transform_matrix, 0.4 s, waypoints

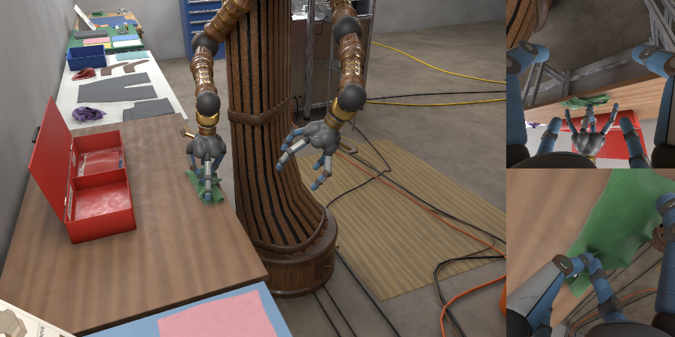R -45 -591 893, -9 -8 -99, 78 61 -12, 0, tips 0 -8 180, 120 0 174, 1 5 182, -118 0 176. L 272 -496 972, -49 -15 -86, 79 -50 -36, 160, tips 0 89 179, 90 0 179, 0 -90 179, -90 0 179. Base. Camera 654 -1505 1599, -42 75 -51, 88 47 -3
right matrix: -0.612 0.785 -0.094 -0.045 0.790 0.607 -0.079 -0.591 -0.005 -0.123 -0.992 0.893; gripper: 0.000; thumb: 0.000 -0.008 0.180; index: 0.120 0.000 0.174; middle: 0.001 0.005 0.182; ring: -0.118 0.000 0.176
left matrix: 0.371 0.789 -0.489 0.272 0.854 -0.497 -0.153 -0.496 -0.364 -0.361 -0.859 0.972; gripper: 0.160; thumb: 0.000 0.089 0.179; index: 0.090 0.000 0.179; middle: 0.000 -0.090 0.179; ring: -0.090 0.000 0.179
base: 0.000 0.000 0.000

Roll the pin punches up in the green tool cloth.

right matrix: -0.612 0.777 -0.147 -0.032 0.791 0.602 -0.112 -0.590 0.001 -0.185 -0.983 0.911; thumb: 0.000 0.016 0.165; index: 0.115 0.000 0.177; middle: 0.000 -0.030 0.158; ring: -0.115 0.000 0.177
left matrix: 0.370 0.790 -0.489 0.272 0.855 -0.495 -0.154 -0.496 -0.364 -0.361 -0.859 0.972; gripper: 0.159; thumb: 0.000 0.090 0.179; index: 0.090 0.000 0.178; middle: 0.000 -0.089 0.178; ring: -0.090 0.000 0.178
